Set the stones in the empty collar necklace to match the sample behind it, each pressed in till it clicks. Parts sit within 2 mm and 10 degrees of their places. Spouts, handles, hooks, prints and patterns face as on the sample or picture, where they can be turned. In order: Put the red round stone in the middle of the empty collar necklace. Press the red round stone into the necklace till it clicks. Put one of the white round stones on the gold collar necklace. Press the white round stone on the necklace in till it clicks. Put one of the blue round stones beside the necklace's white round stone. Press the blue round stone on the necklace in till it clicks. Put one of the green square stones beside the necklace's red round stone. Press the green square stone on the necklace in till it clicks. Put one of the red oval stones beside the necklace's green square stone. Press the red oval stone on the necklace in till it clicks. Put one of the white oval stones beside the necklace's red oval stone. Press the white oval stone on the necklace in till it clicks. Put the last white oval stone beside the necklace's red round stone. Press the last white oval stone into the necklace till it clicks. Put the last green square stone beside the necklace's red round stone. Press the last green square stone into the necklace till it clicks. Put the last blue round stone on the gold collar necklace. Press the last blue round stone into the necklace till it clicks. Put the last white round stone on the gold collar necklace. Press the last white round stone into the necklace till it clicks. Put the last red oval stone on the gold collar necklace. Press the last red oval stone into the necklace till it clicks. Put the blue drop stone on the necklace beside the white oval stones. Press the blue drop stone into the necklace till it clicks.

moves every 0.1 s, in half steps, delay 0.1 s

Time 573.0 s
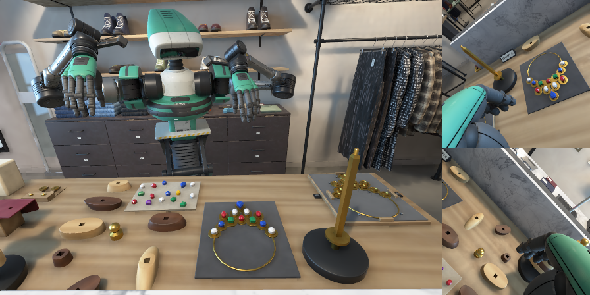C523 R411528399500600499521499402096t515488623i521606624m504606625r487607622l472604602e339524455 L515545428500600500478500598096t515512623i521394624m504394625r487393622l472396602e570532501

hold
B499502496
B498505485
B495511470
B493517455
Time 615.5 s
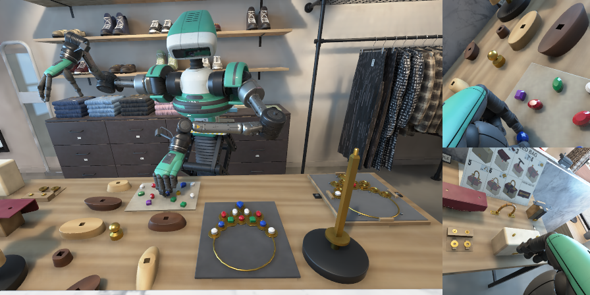C523 R345529462500600500438500421096t515488623i521606624m504606625r487607622l472604602e345525552 L452603402499600500546500589004t515467624i516441625m507456572r490460563l479461558e545560448

hold
L502502502m500500497r500500497l500500498
L502494502500500498500m500500497l500500498
L502482502
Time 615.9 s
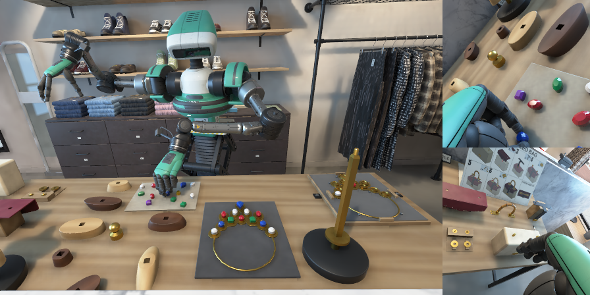C523 R345529462500600500438500421096t515488623i521606624m504606625r487607622l472604602e345525552 L452603402499600500546500589004t515467624i516441625m507456569r490460560l479460555e545560448

L502462500m500500497r500499498l500499498
L508446499
L524446498500496500500
L544456498500494500500m500500499r499498499l500499499e537474505
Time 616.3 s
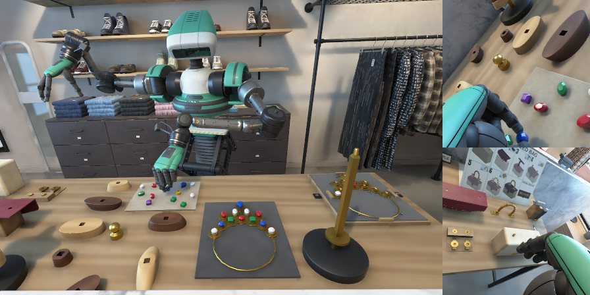C523 R345529462500600500438500421096t515488623i521606624m504606625r487607622l472604602e345525552 L453596402500600500546500589004t515467624i516441625m507456566r490459558l479460553e546558447

L572474496500490500500
L592488494500488500500
L608500495502484500500
L614500494502484500500
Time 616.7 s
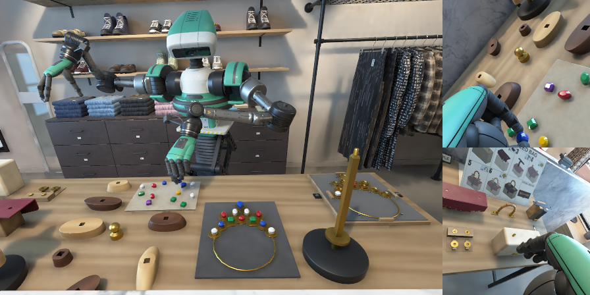C523 R345529462500600500438500421096t515488623i521606624m504606625r487607622l472604602e345525552 L466590401500600499540500592004t515467624i516441625m507456565r490458557l478459552e556554451

L616500494500484500500
L616500494500482500500
L616500494502482500500
L616500494502484500500
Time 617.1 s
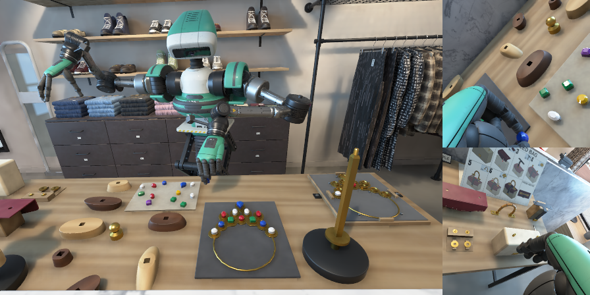C523 R345529462500600500438500421096t515488623i521606624m504606625r487607622l472604602e345525552 L489590400500600499529501596004t515467624i516441625m507456565r490458557l478459552e573548461

L618500494500484500500
L618500496500482500500
L618500496500482500500
L616500496502482500500
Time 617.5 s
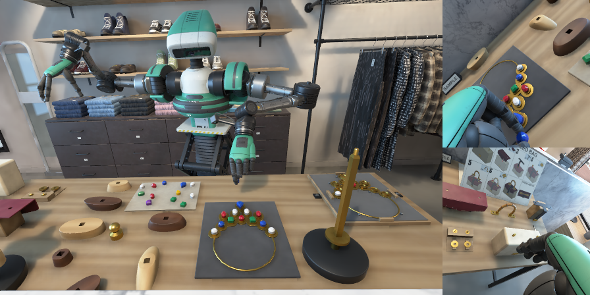C523 R345529462500600500438500421096t515488623i521606624m504606625r487607622l472604602e345525552 L513590399500600500518500598004t515467624i516441625m507456565r490458557l478459552e586537474

L616500496500484498500
L618500496500484498500
L618500498500482500500e515456553
L618500498500482500500e513462553
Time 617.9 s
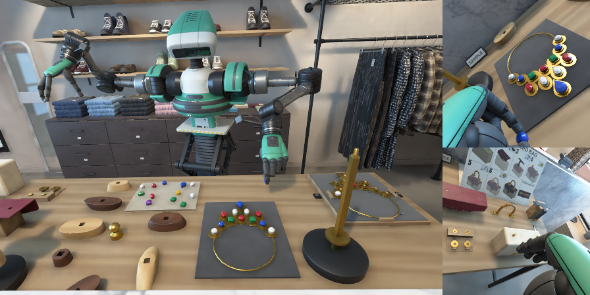C523 R345529462500600500438500421096t515488623i521606624m504606625r487607622l472604602e345525552 L537590398500600500506500600004t515467624i516441625m507456565r490458557l478459552e592524487

L618500498500482500500
L618502498500484500500
L618500498500484500500
L618500498500484500500
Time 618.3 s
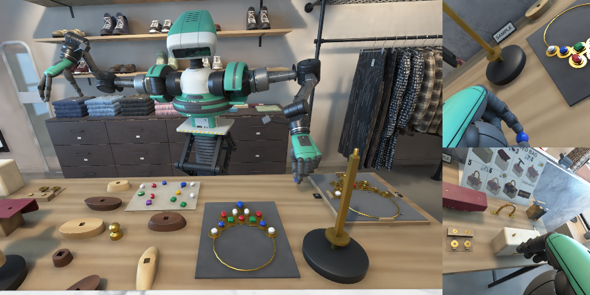C523 R345529462500600500438500421096t515488623i521606624m504606625r487607622l472604602e345525552 L561591398500600500494500600004t515467624i516441625m507456565r490458557l478459552e594517496

L612504498500484500500t500492498
L604508499500484500500
L584516501500486500500
L562520499500490498500
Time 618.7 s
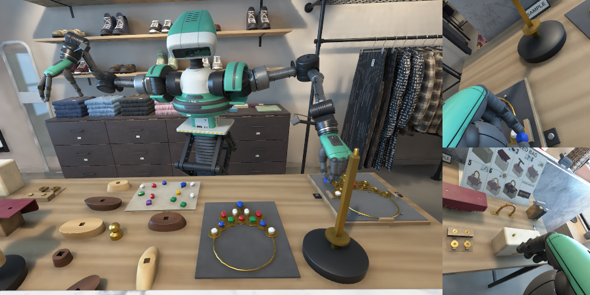C523 R345529462500600500438500421096t515488623i521606624m504606625r487607622l472604602e345525552 L584591397500600500483500599004t515467624i516441625m507456565r490458557l478459552e594513500

L534518499
L514512499
L504506502500500500500
hold
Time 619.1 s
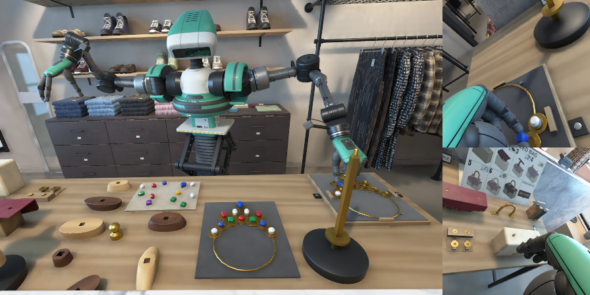C523 R346529462500600500438500421096t515488623i521606624m504606625r487607622l472604602e345525552 L593595397500600500479500598004t515467624i516441625m507456565r490458557l478459552e594514499

hold
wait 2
L500502500
L500506500
L500512500
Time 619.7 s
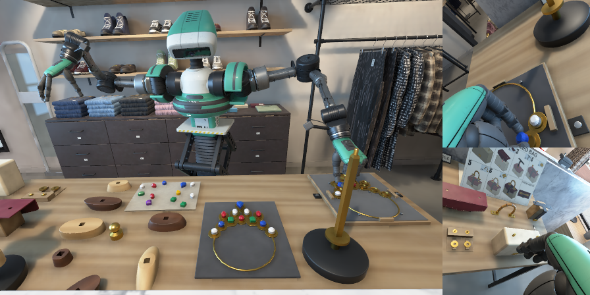C523 R345529462500600500438500421096t515488623i521606624m504606625r487607622l472604602e345525552 L593595397500600500479500598004t515467624i516441625m507456565r490458557l478459552e594514499

L500514500
L500514500
L500512500
L500508500
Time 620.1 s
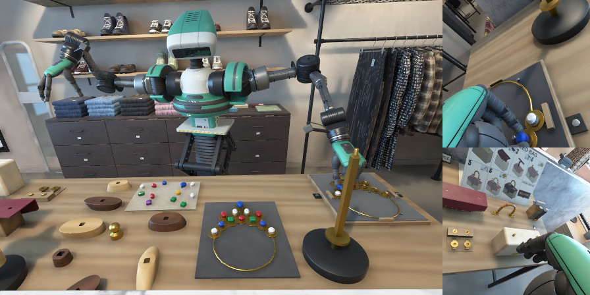C523 R345529462500600500438500421096t515488623i521606624m504606625r487607622l472604602e345525552 L593598397500600500479500598004t515467624i516441625m507456565r490458557l478459552e594515498

L500506500t500494498i501507498
Lt500498500i500502500
Lt500501500i500499500
Lt500501500i500499500
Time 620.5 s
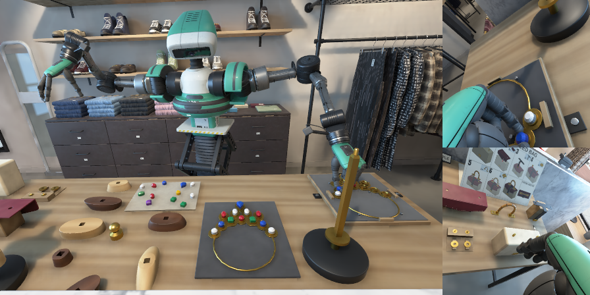C523 R345529462500600500438500421096t515488623i521606624m504606625r487607622l472604602e345525552 L593599397500600500479500598004t515468624i516441626m507456565r490458557l478459552e594515498

Lt500502500i500498500
Lt500502500i499497500
Lt500503500i499497500
Lt500501500
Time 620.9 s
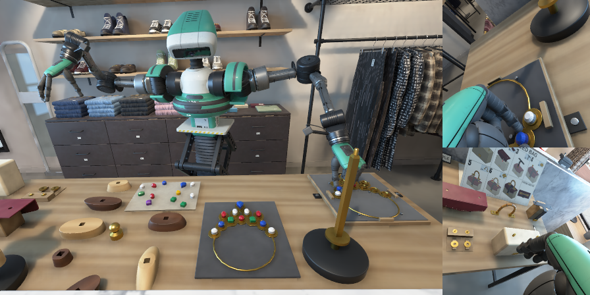C523 R345529462500600500438500421096t515488623i521606624m504606625r487607622l472604602e345525552 L593599397500600500479500598008t514470625i515438626m507456565r490458557l478459552e594515498

Li500498500m500501504r500500503l500500502
Lm500501505r500500504l500500503
Lr500501503l500501504
Lr500501502l501502505
Lt501500500m499500502r500502504
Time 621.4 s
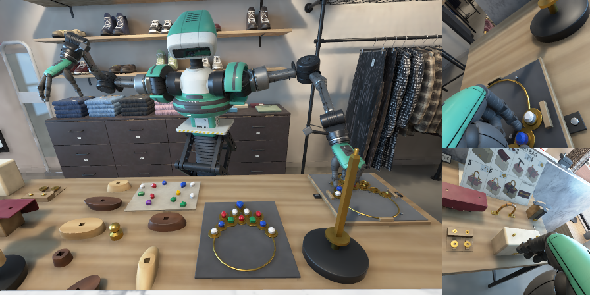C523 R345529462500600500438500421096t515488623i521606624m504606625r487607622l472604602e345525552 L593599397500600500479500598010t514471625i515435626m507457569r490458560l478459555e594515498

Lm499500502l501501503
Lr500501503
L500498500m500500502r500500502
L500490500m500500502r500500502l500500501
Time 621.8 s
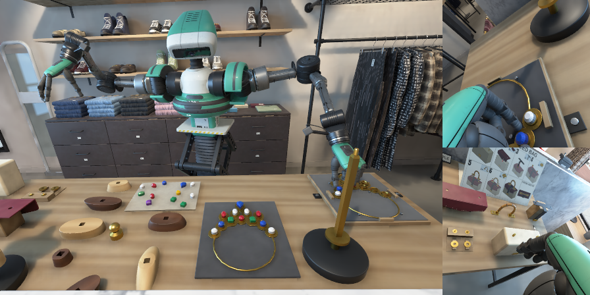C523 R345529462500600500438500421096t515488623i521606624m504606625r487607622l472604602e345525552 L593599397500600500479500598010t515471625i515435626m506457571r490460564l479461559e594515498

L500482500t500496500i500504500m500499503
L500480502t500494500i501506500
L500484502t500494500i501507500
L500490502t500494500i501506500
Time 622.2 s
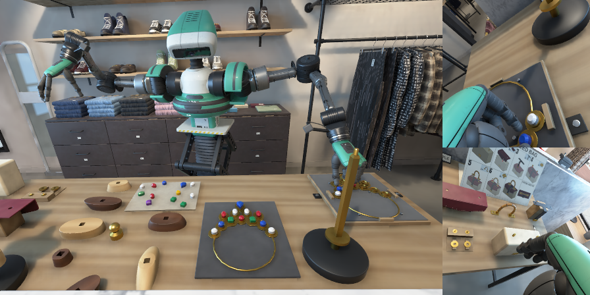C523 R345529462500600500438500421096t515488623i521606624m504606625r487607622l472604602e345525552 L593597397500600500479500598006t515468625i516438626m506456574r490460566l478461560e594514499

Lt500494498i500506498l501500499
Lt500498500i500502500l501500500
L500502500
L500508500
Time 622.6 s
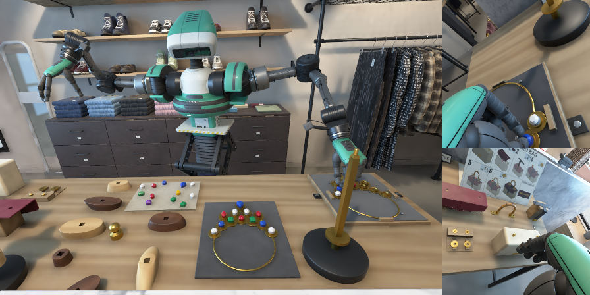C523 R345529462500600500438500421096t515488623i521606624m504606625r487607622l472604602e345525552 L593595398500600500479500598000t515462624i516445625m506456574r490460566l479461559e594514499

L500516500
L502520502500498500500
L504522502500496500500
L506526503i500500499
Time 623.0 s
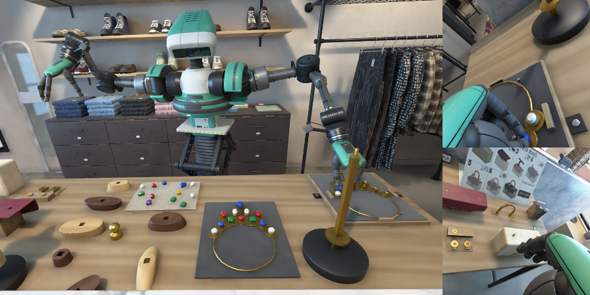C523 R345529462500600500438500421096t515488623i521606624m504606625r487607622l472604602e345525552 L593597397500600500478500598000t515463625i516444626m506456574r490460566l479461560e594514498

L508532503t500499499
L508532501
L506532499t499498500
L504532500t500497499i500502499
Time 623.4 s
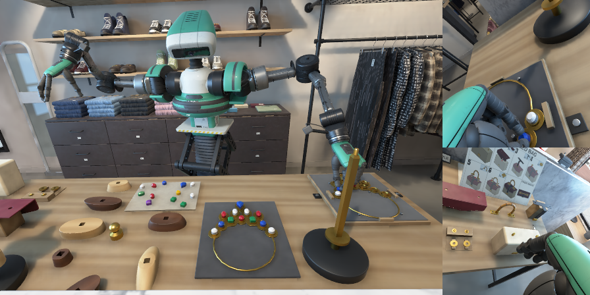C523 R345529462500600499438500421096t515488623i521606624m504606625r487607622l472604602e345525552 L593598398500600499477501597000t516464624i516444625m506456574r490460566l479461560e594515498

L502530502t500492498i501506498m500500498r500500498l500500498
L504532504m500500497r500500497
L507530505l500500497
Lm500500497r500500497
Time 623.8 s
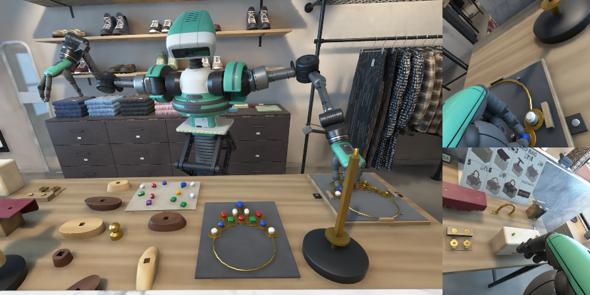C523 R345529462500600499438500421096t515488623i521606624m504606625r487607622l472604602e345525552 L593598398500600498477502597000t515463624i516444625m506456573r490460565l479461558e594515498

L506530501r500499498l500499498
hold
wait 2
L506522501
L506510501
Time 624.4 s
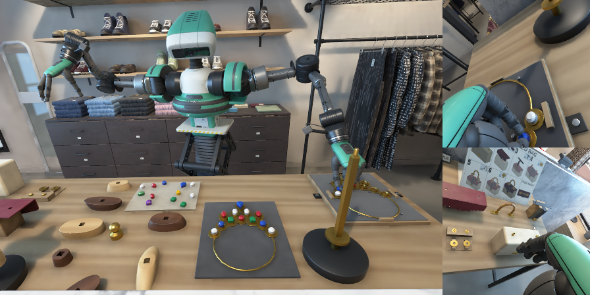C523 R345529462500600499438500421096t515488623i521606624m504606625r487607622l472604602e345525552 L593598398500600498477502597000t515463624i517444625m506456570r490459562l478460556e594515498

L506490501
L504468502t500495499i500505499
L498456500t500499500i500501500
L486460501500502500500t500507501i499493501m500500501r500500501l500500501
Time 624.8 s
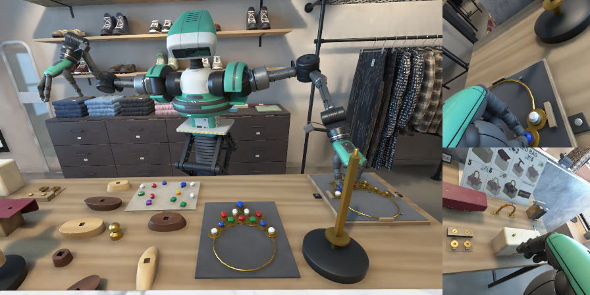C523 R346529461500600500438500421096t515488623i521606624m504606625r487607622l472604602e345525552 L594596398500600500477500597000t516459623i517447624m506456570r490459562l478460556e594513499

L466476499500504500500t500512501i499488501m500500502r500500502l500500502e501500506
L445490495500506500500t500511501l501501503e502508498
L421500491500510500500t500508500m500500502r500500502e501512488
L405498490500514500500i499497500m500500502r500500502l500500501e500516482
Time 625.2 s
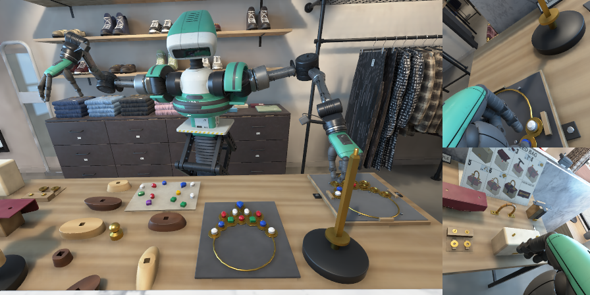C523 R345529462500600500438500421096t515488623i521606624m504606625r487607622l472604602e345525552 L587590398500600500479500598008t515469624i516437625m506456572r490459563l478460558e594513500

L391502492500516500500l500500501
L387498490500514500500
L387500490500514500500m500501501r500500501
L389500490500516500500
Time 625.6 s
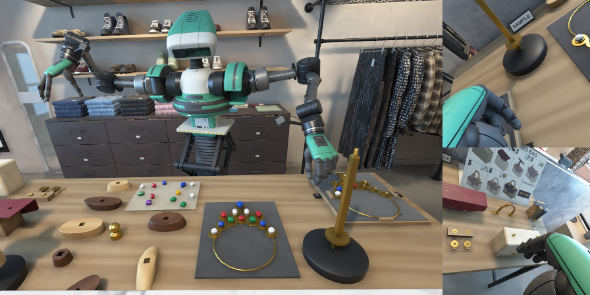C523 R345529462500600500438500421096t515488623i521606624m504606625r487607622l472604602e345525552 L566590395500600500489500599012t515473624i515434625m506456573r490459565l478461559e594517496

L389500492500516502500
L387500492500516502500
L387500490500514500500
L387500490500514500500
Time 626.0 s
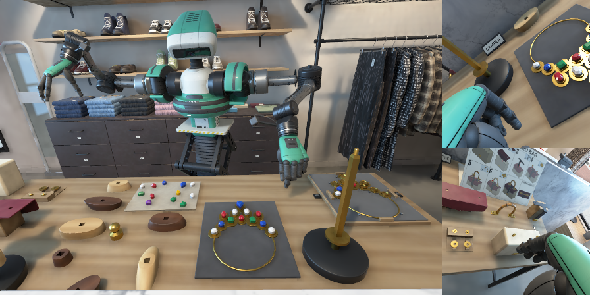C523 R346528462500600500438500421096t515488623i521606624m504606625r487607622l472604602e345525552 L544590393500600500499500600012t515473624i515434625m506457574r490459566l479461559e592525487

L389498490500516500500
L389498490500516500500
L389500490500516500500
L387500490500514500500e446550434
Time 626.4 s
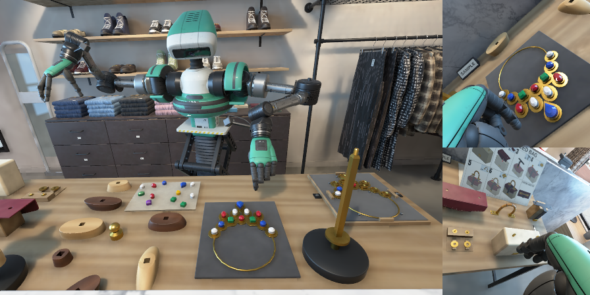C523 R345529462500600500438500421096t515488623i521606624m504606625r487607622l472604602e345525552 L521590391500600500510500600012t515473624i515434625m506457574r490459566l479461559e586537474

L387498490498514500500
L387498490498516500500
L389500492500516500500
L389500490500514500500
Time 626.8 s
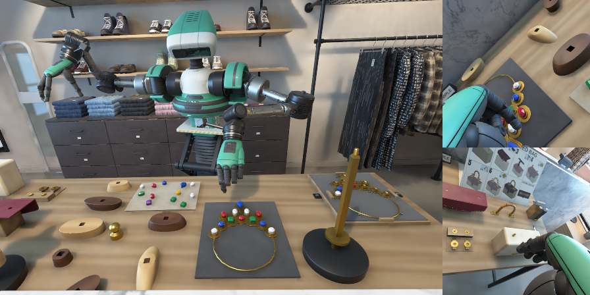C523 R345529462500600500438500421096t515488623i521606624m504606625r487607622l472604602e345525552 L498590389500600500520500598012t515473624i515434625m506457574r490459566l479461559e574547461

L395504489500514500500
L401510491498514500500
L421518493498510500500
L442524497498508500500
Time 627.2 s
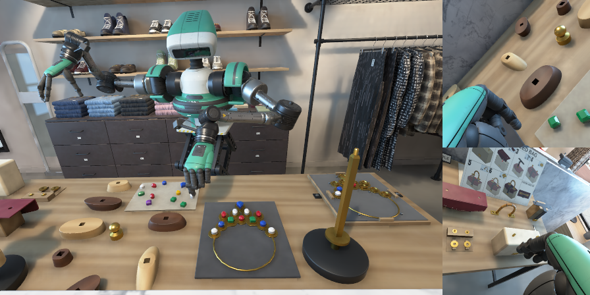C523 R345529462500600500438500421096t515488623i521606624m504606625r487607622l472604602e345525552 L476592387500600500530499595012t515473624i515434625m506457574r490459566l479461559e558553451

L468524499
L486516499e492500497
L498508498500500502500
hold
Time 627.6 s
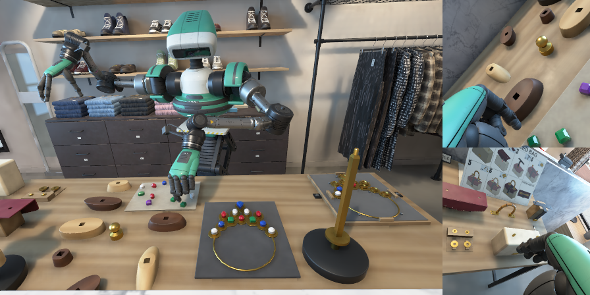C523 R345529462500600500438500421096t515488623i521606624m504606625r487607622l472604602e345525552 L468596386501600500533500594012t515473624i515434625m506457574r490459566l479461559e551556449

hold
hold
L500506502500502500500
L500514504500504500500
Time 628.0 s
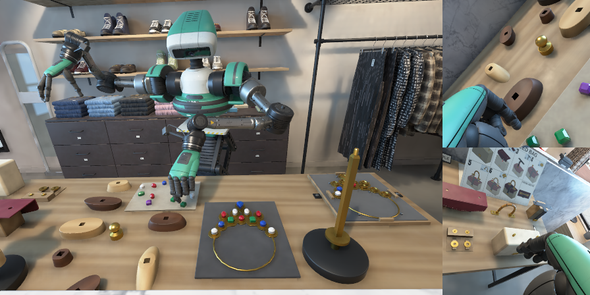C523 R345529462500600500438500421096t515488623i521606624m504606625r487607622l472604602e345525552 L468596386500600500533500594012t515473624i515434625m506457574r490459566l479461559e552555449

L500522504
L500524504500502500500
L498522502
L498518500
